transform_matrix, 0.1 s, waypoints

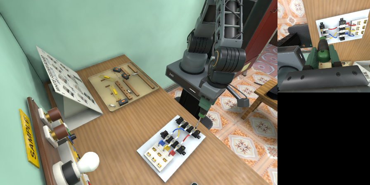R 362 292 1036, 3 3 -100, 99 10 4, 31. Base. Camera 796 447 1484, -41 -56 -72, -81 58 0
matrix: -0.104 0.994 0.033 0.362 0.994 0.104 0.026 0.292 0.023 0.036 -0.999 1.036; gripper: 0.031
base: 0.000 0.000 0.000

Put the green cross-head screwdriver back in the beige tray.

matrix: -0.660 0.751 0.011 0.363 0.751 0.659 0.039 0.292 0.022 0.035 -0.999 1.036; gripper: 0.022
